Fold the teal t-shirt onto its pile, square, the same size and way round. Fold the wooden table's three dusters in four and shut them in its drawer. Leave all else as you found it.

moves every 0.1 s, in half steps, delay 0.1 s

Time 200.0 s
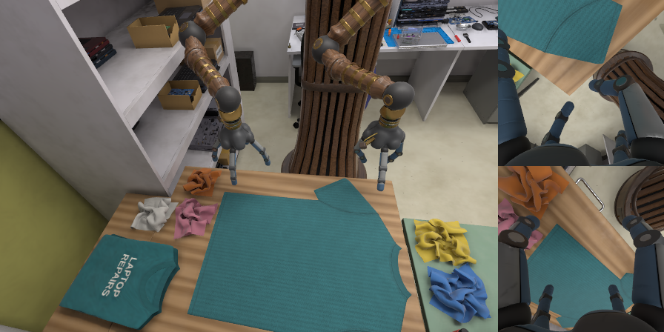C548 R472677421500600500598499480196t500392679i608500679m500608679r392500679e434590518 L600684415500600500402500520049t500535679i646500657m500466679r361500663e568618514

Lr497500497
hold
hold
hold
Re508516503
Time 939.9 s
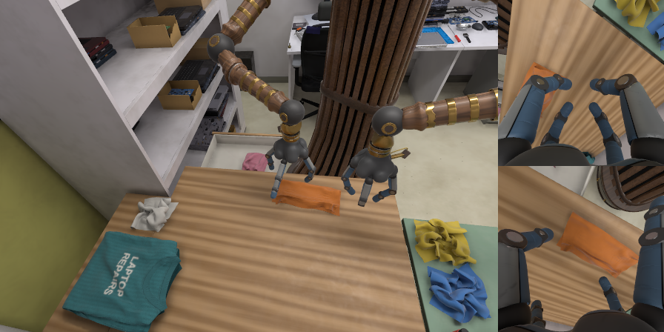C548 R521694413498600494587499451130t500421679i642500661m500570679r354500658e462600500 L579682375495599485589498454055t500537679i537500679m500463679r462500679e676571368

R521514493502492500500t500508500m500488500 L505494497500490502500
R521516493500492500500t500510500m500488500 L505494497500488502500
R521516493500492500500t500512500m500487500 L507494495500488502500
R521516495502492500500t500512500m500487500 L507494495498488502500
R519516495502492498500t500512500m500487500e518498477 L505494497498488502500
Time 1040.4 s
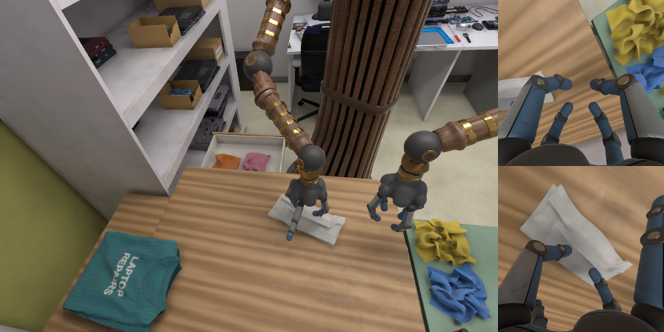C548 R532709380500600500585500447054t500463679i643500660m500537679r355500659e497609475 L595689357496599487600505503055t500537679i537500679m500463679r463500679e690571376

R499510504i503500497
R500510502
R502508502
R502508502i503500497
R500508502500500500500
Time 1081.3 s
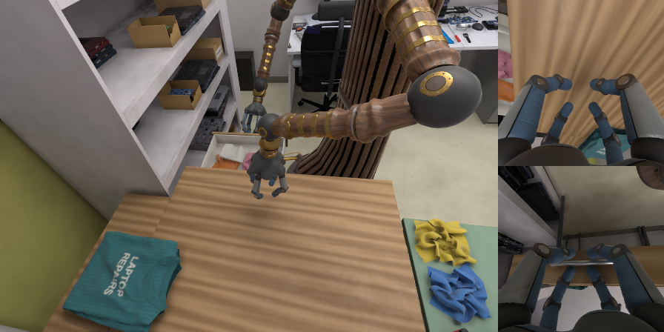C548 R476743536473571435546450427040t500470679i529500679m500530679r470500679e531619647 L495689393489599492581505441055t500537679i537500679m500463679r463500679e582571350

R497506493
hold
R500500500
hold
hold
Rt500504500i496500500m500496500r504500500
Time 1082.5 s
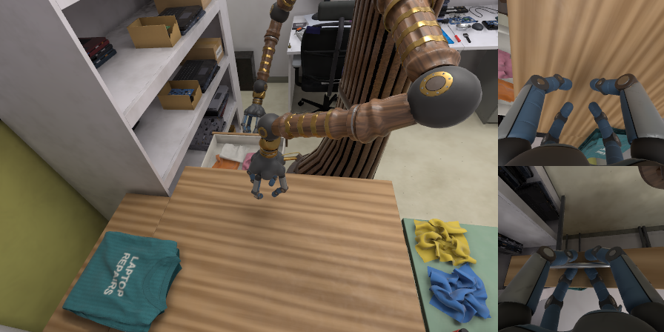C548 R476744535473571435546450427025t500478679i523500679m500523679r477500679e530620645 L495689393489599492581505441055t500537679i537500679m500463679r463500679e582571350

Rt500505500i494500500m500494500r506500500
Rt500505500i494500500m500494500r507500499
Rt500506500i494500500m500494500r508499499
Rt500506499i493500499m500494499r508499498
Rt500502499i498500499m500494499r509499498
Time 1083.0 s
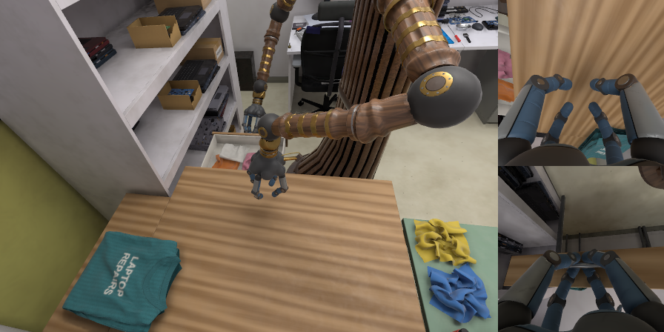C548 R475744535473571435546450427009t500486679i515500680m500515680r482501681e530620645 L495689393489599492581505441055t500537679i537500679m500463679r463500679e582571350

Rt500500499m500498499r509498498
Rr510498498
Rt500503499i494501498m500495498r507498496
Rt500513493i480501489m500481489r520498487
Rt500522487i468501479m500469479r532498476
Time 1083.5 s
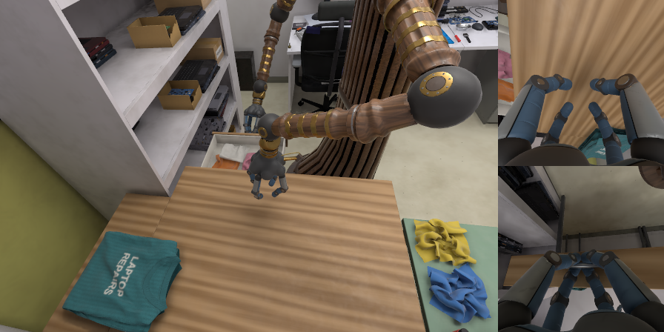C548 R475744534473571435546450427006t500487679i514499680m500512679r486502682e530620645 L495689393489599492581505441055t500537679i537500679m500463679r463500679e582571350

Rt500525483i464501473m500465473r538498471
hold
hold
hold
hold
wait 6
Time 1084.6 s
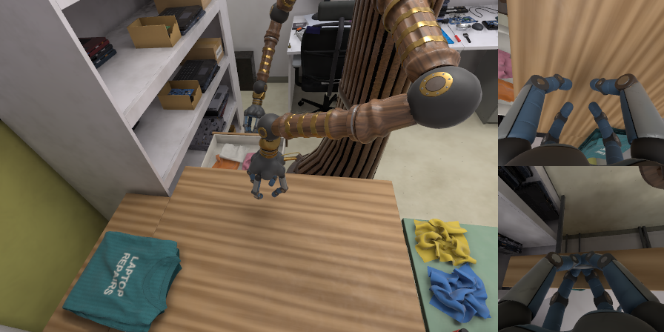C548 R475745534473571435546450427000t500490678i509500678m501508678r489502679e530621644 L495689393489599492581505441055t500537679i537500679m500463679r463500679e582571350

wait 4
R502494498
R501494492
R501494484498500502500
R498494477496500501500
R497492471t500498501i501501500m499503502r504500500
R495492469496498501500t500508495i487502492m499490494r513501492
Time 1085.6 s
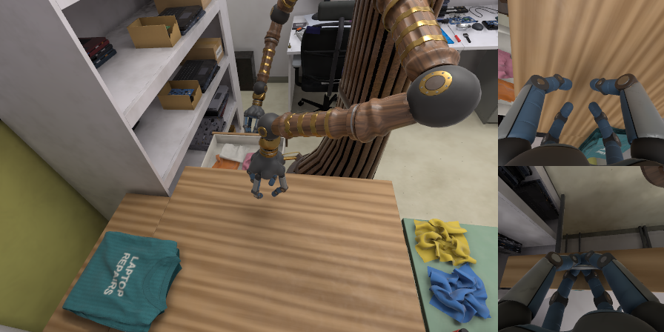C548 R475745532473570434546450427000t500489678i510498678m501507677r490499679e530622643 L495689393489599492581505441055t500537679i537500679m500463679r463500679e582571350

R495492469t500518488i473503482m499477484r527501481
R495492467496500501500t500527482i463503472m499467474r536501471
R494492465495500503500m498469475
R494490463i465504473r534502473
R494490463498498502500
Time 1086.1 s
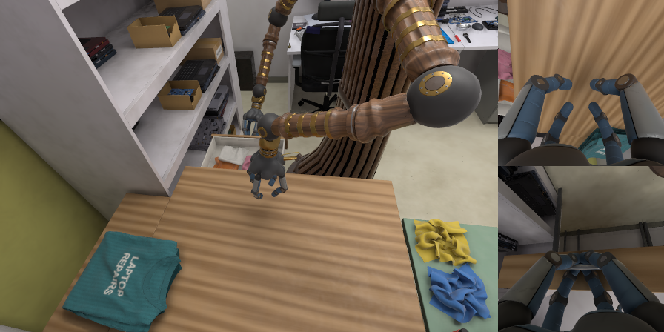C548 R473746525473568432547448429000t500488679i510497678m501506677r491498678e527624638 L495689393489599492581505441055t500537679i537500679m500463679r463500679e582571350

R494490463496498501500
R494490463495500503500
R494492461495500503500
R494492461
R492490460497498504500
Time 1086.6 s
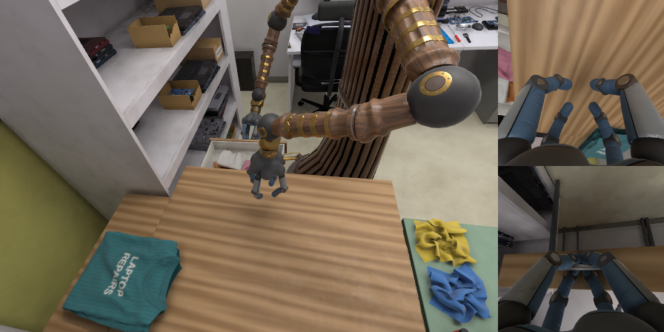C548 R472746516472565430548446431000t500488679i510497678m501506676r491498679e526627633 L495689393489599492581505441055t500537679i537500679m500463679r463500679e582571350

R492490460495498503500i465505474
R492492460
R492492460496498501500
R492490460495498503500
R492492462
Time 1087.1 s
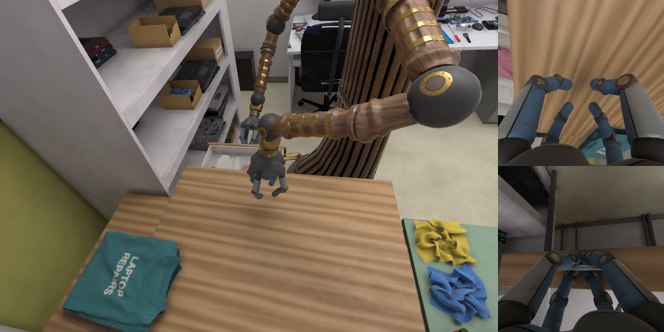C548 R470745507472563427549444433000t500488679i510497679m501506676r491498678e522629626 L495689393489599492581505441055t500537679i537500679m500463679r463500679e582571350

R492492460497500504500
R492492460495500503500t500524483i465503473
R492492462495498503500
R492492462496498501500
R492492462496498501500
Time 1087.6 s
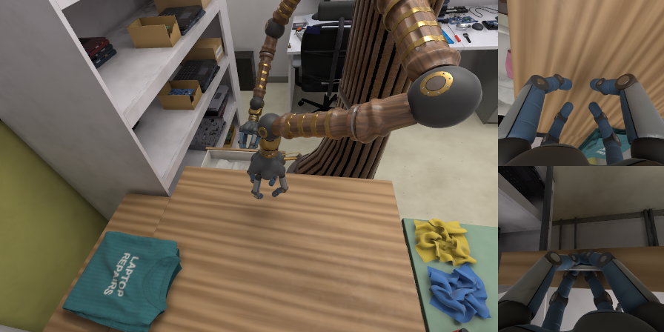C548 R468745498472560425551443435000t500488678i510497678m501506676r491498678e521631619 L495689393489599492581505441055t500537679i537500679m500463679r463500679e582571350

R492492462495500503500
R492492462495500503500
R494492465
R494492465495498503500
R492492464e479498466
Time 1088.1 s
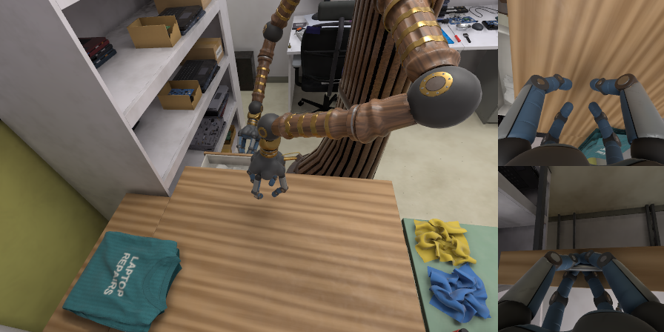C548 R466745489472557423552442437000t500488678i510497678m501506676r491498678e518633612 L495689393489599492581505441055t500537679i537500679m500463679r463500679e582571350

R493492466
R493492468496500501500
R493492468495500503500
R493492470
R495492471496498501500
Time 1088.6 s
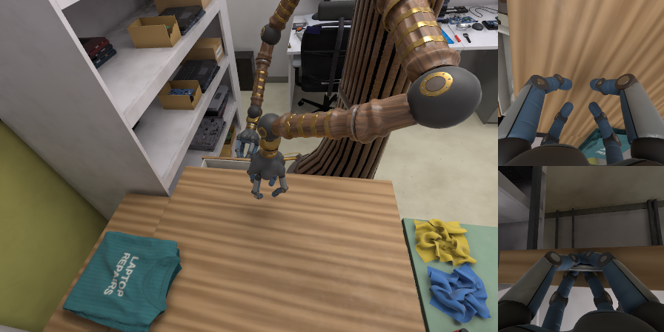C548 R465745481471555421553440439000t500488678i510497679m501506676r491498678e515633604 L495689393489599492581505441055t500537679i537500679m500463679r463500679e582571350

R494492473496498501500
R494494475
R494494475497500504500
R496492477
R496492485498500502500
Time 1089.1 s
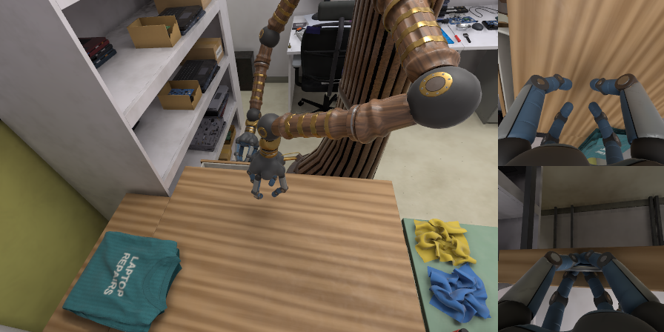C548 R463745475472553420554440441000t500488678i510497679m502506676r491498678e513633598 L495689393489599492581505441055t500537679i537500679m500463679r463500679e582571350

hold
hold
hold
R497492493
R497492491
R496494489
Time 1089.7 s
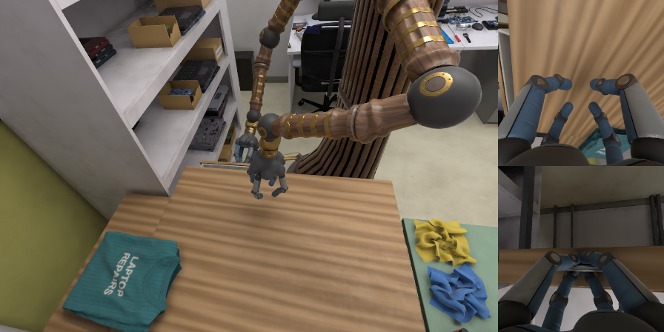C548 R463745473471552420554439441000t500488678i510497679m502506676r491498678e513634597 L495689393489599492581505441055t500537679i537500679m500463679r463500679e582571350

R496494487
R496492487498500502500
R496492487
R496492487
R496492487
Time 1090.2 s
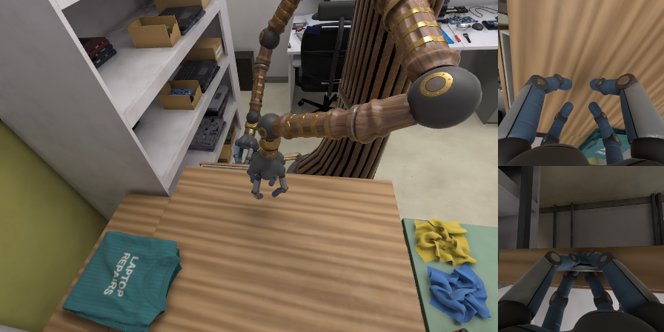C548 R463745471471552419554439442000t500488678i510497679m502506676r491498678e513634594 L495689393489599492581505441055t500537679i537500679m500463679r463500679e582571350

R496492487
R496492487
R496492487498500502500
R496492487
R496494487
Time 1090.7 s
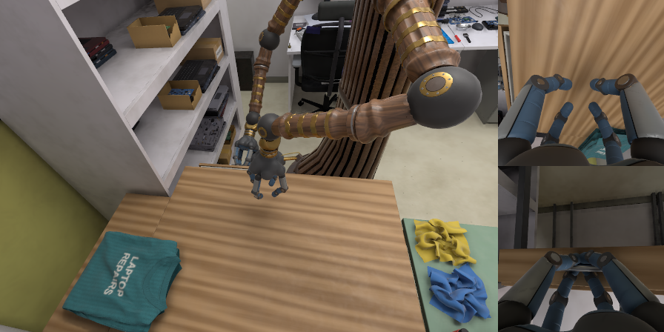C548 R462745469471551419554439442000t500488678i510497679m502506676r491498678e512634592 L495689393489599492581505441055t500537679i537500679m500463679r463500679e582571350

R496494487
R496492487
R496492487
R496492487498500502500
R496492487
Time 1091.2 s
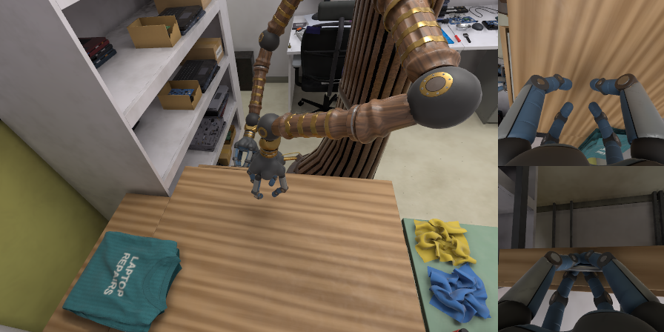C548 R462745466471551419554439442000t500488678i510497679m502506676r491498678e512634589 L495689393489599492581505441055t500537679i537500679m500463679r463500679e582571350

R496492487
R496492487
R496492487
R496492487498498502500
R496492487
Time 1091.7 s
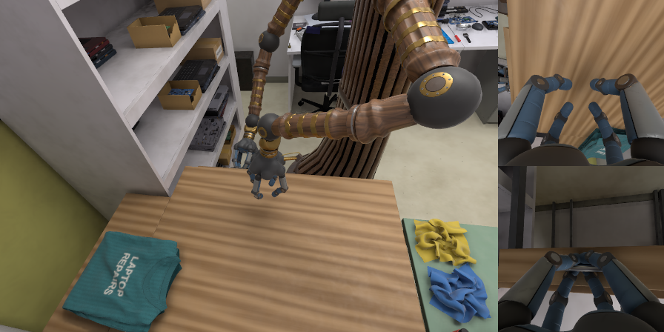C548 R461745464471551419554439442000t500488678i510497679m502506676r491498678e512634587 L495689393489599492581505441055t500537679i537500679m500463679r463500679e582571350

R494492487
R496492487500500502500
R496492487
R496492487
R496492487498500502500
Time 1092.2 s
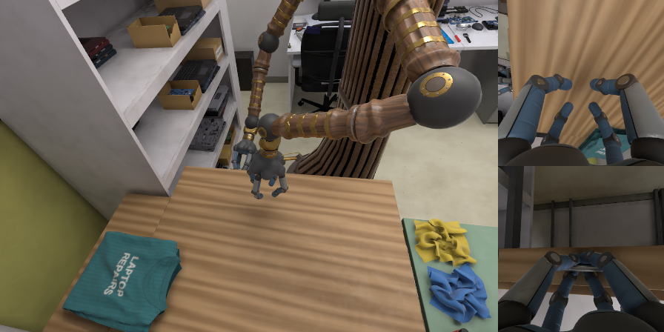C548 R461745461471550418555439443000t500488678i510497679m502506676r492498678e511634584 L495689393489599492581505441055t500537679i537500679m500463679r463500679e582571350

R496492487
R496492487
R496492487
R496492487
R494492487498500502500
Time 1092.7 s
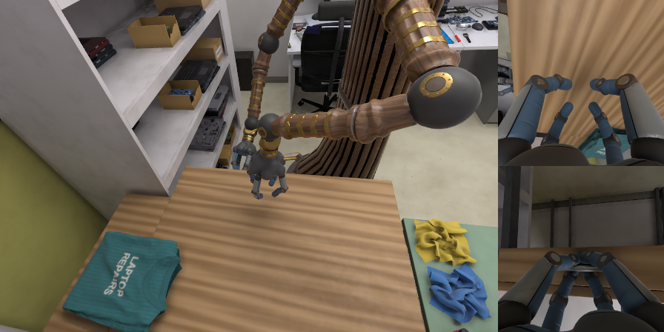C548 R460745459471550418555438443000t500488678i510497679m502506676r492498678e511634581 L495689393489599492581505441055t500537679i537500679m500463679r463500679e582571350

R494492487
R496492487
R496492487
R496492487
R496492487
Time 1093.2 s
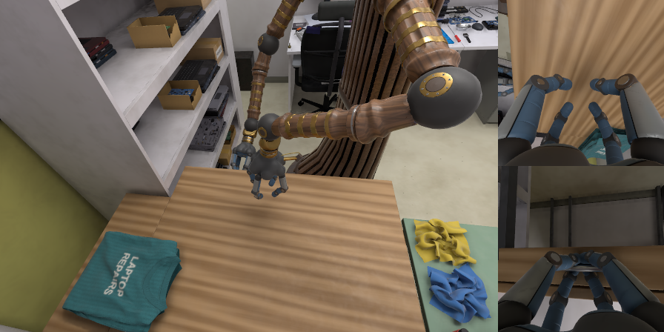C548 R460745456471549418555438444000t500488678i510497679m502506676r492498678e510634578 L495689393489599492581505441055t500537679i537500679m500463679r463500679e582571350

R496492487497500504500
R496492487
R494492487m498470476e488490476
R502498500500500500500e499498496
hold
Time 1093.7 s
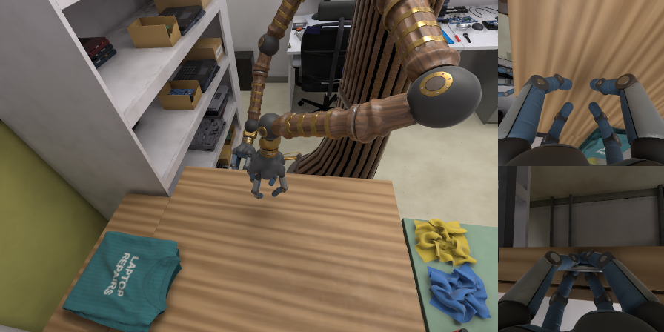C548 R459745455470548418555438444000t500488678i510497679m502506676r492498678e510634576 L495689393488599492581505441055t500537679i537500679m500463679r463500679e582571350

hold
hold
hold
hold
R502496500t500524484
R501496504t500518487i473503479m498477482r526502480
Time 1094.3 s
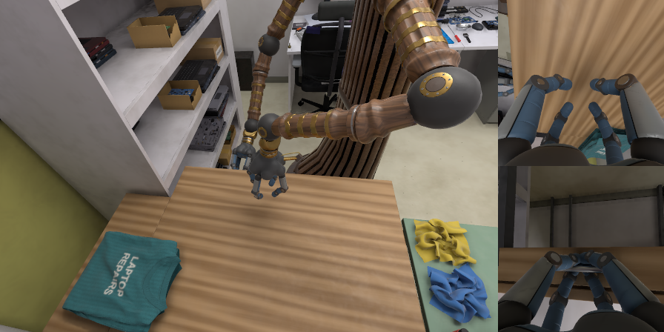C548 R460745455470548418555438444000t500488678i510497679m502506676r491498678e511634577 L495689393489599492581505441055t500537679i537500679m500463679r463500679e582571350

R503496507t500499496i496503492m498500495r503502493
R503496509t500483500i520503500m499523502r478501501
Rt500477502i524503501m499527503r475501501
Rt500482502r478501503
Rt500492501m499516503
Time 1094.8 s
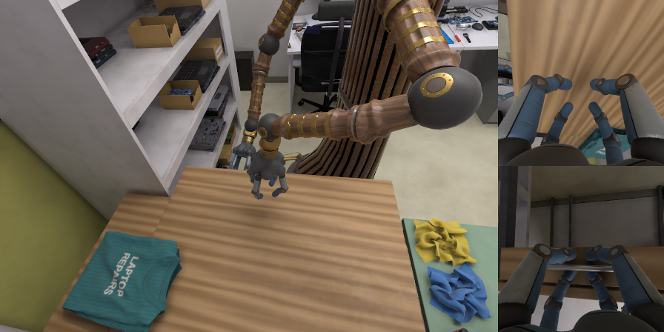C548 R460745457470548418555438444034t500470679i528500677m501523676r472500678e511634578 L495689393489599492581505441055t500537679i537500679m500463679r463500679e582571350

Ri504500501m499514504
Rm499514505
Rm498515505
Rm498516506
Rm498518506
Rm498519506
Rm498520506
Rm497521507
Rm497521507
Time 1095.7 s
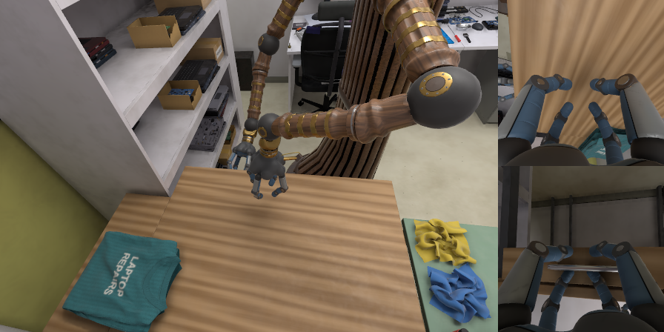C548 R459745458470548418555438444045t500465679i535500679m501530676r465500679e511634579 L495689393489599492581505441055t500537679i537500679m500463679r463500679e582571350

Rm497522507
Rm497523507
Rm497524507
hold
Rm496525508
Rm496526508
R505494493m496527508
R510488502m496527507
R514482514m496527507
R514478525m496525506
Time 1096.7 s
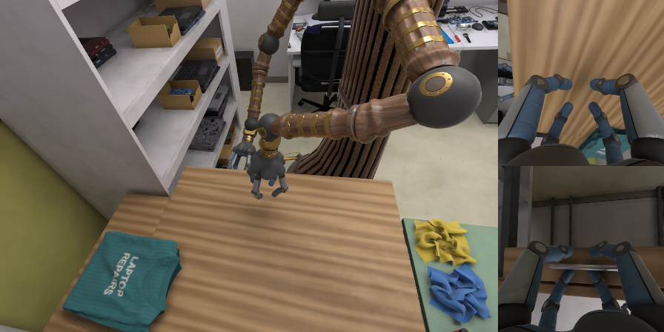C548 R460745459471548417556438444050t500465679i535500679m501535679r465500679e511634581 L495689393489599492581505441055t500537679i537500679m500463679r463500679e582571350

R515476531m497518504
R515476535m498509501
R514476539m501491498
R514478537m503481495
R511482530m503481495
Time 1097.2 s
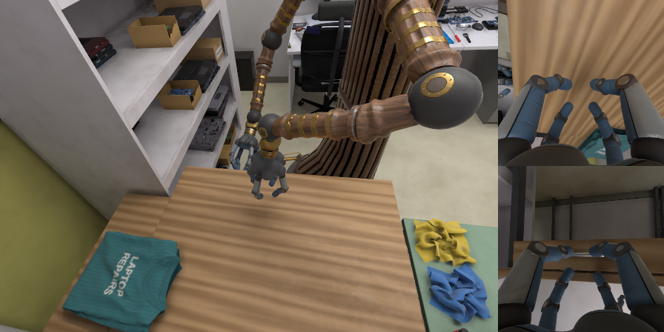C548 R464739467470548418555439444070t500465679i535500679m497555684r465500679e516636597 L495689393488599492581505441055t500537679i537500679m500463679r463500679e582571350

R507490517m502487496
hold
hold
hold
hold
